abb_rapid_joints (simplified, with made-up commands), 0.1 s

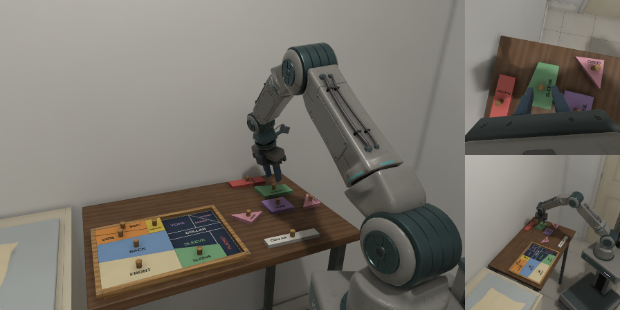R joints 65 47 -10 83 -16 44 80, 197 -614 68, -26 -22 -94, -65 76 0, 36. Torso joints 507. Base. Camera 340 449 554, 0 -93 -36, -100 -1 2
MoveAbsJ [64.7,46.8,-9.7,82.9,-16.4,44.2,79.6], v10, fine, tool0;
g_MoveTo 35.5;
Set_torso [506.6];
Set_base [0.0,0.0,0.0];

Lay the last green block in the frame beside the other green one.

MoveAbsJ [64.6,48.6,-10.5,81.5,-16.2,44.1,80.7], v150, fine, tool0;
